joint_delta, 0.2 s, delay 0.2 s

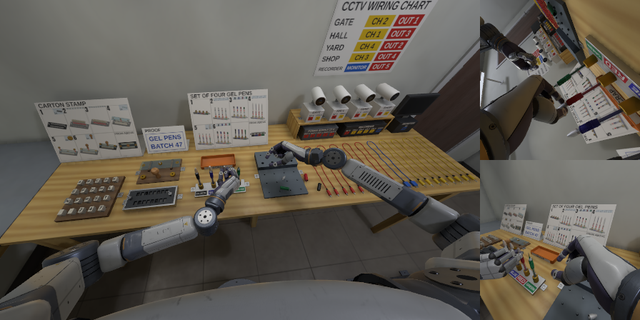R joints 23 60 -38 106 103 -26 0, 533 -180 173, 4 73 -68, 92 24 30, 10, tips 15 29 125, 15 65 126, 7 44 74, -10 40 66, -22 39 59. L joints 32 30 -80 110 -52 -50 2, 531 2 137, 98 18 -3, -17 98 1, 1, tips 15 -35 124, 16 -57 126, 6 -44 72, -10 -40 64, -21 -39 58. Torso joints 725. Base. Head -7 49. Camera 128 -9 654, 66 -8 -75, -12 -99 0

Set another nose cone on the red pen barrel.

R500500500500500500500499t500500500i500500500m500500500r500500500l500500500 L504502502510512496488499t500497499i500503499m500500500r500500500l500500500 B500500500
